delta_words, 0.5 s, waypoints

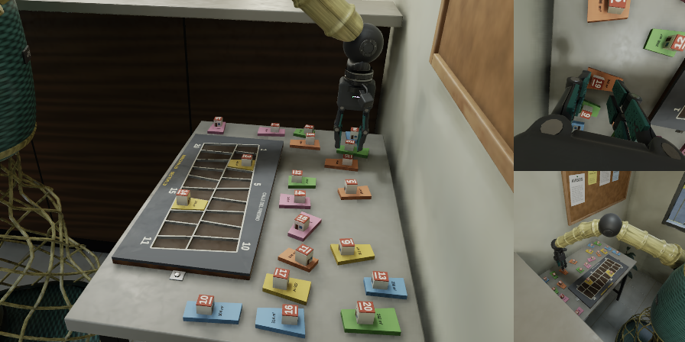R 233 462 989, -2 100 -1, -98 -2 19, 40. Base. Camera 541, 1 49 87, 100 -1 0

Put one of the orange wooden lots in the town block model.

R right 3 down 49 away 1 tipright 1 B500500500
